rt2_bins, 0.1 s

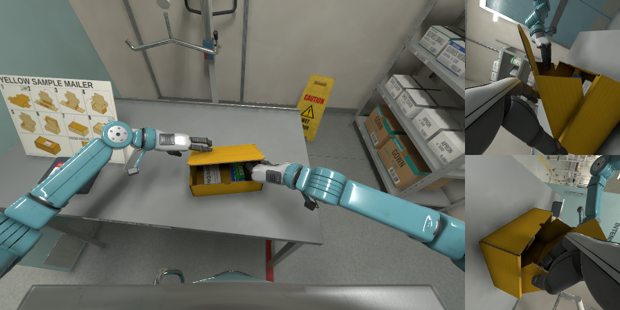R 452 -83 975, 83 8 -54, -10 100 0, 5, tips 13 33 124, 17 52 124, 4 53 124. L 498 129 981, 41 -31 -86, 2 94 -33, 96, tips 15 10 124, 21 -103 125, 4 -104 125. Base. Head 0 52. Camera 114 0 1452, 61 0 -79, 0 -100 0

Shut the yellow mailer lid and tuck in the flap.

0 119 127 135 128 129 127 178 129 129 128 129 129 128 128 128 128 128 128 128 128 128 128 0 128 128 128 128 128 128 128 128 128 128 128 128 128 128
